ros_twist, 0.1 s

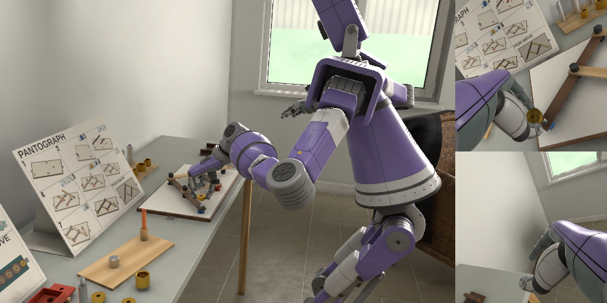R 395 -483 1001, 79 21 -58, 25 -97 0, 19, tips 15 23 124, 15 71 126, 7 44 74, -10 40 66. L 427 276 894, 0 0 -100, -93 -38 0, 13, tips 15 -26 124, 15 -65 125, 7 -44 63, -10 -42 56. Base. Camera -103 1367 1422, 36 -88 -30, -92 -39 4

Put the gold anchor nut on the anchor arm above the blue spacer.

right_twist: {linear: {x: 0.000, y: 0.000, z: 0.000}, angular: {x: 0.00, y: 0.00, z: 0.00}}
right_gripper: {position: 0.019}
right_thumb: {thumb_x: 0.000, thumb_y: 0.000, thumb_z: 0.000}
right_index: {index_x: 0.000, index_y: 0.000, index_z: 0.000}
right_middle: {middle_x: 0.000, middle_y: 0.000, middle_z: 0.000}
right_ring: {ring_x: 0.000, ring_y: 0.000, ring_z: 0.000}
left_twist: {linear: {x: 0.001, y: -0.012, z: -0.016}, angular: {x: 0.00, y: 0.00, z: 0.00}}
left_gripper: {position: 0.000}
left_thumb: {thumb_x: 0.000, thumb_y: 0.000, thumb_z: 0.000}
left_index: {index_x: 0.000, index_y: 0.000, index_z: 0.000}
left_middle: {middle_x: 0.000, middle_y: 0.000, middle_z: 0.000}
left_ring: {ring_x: 0.000, ring_y: 0.000, ring_z: 0.000}
cmd_vel: {linear: {x: 0.000, y: 0.000}, angular: {z: 0.00}}
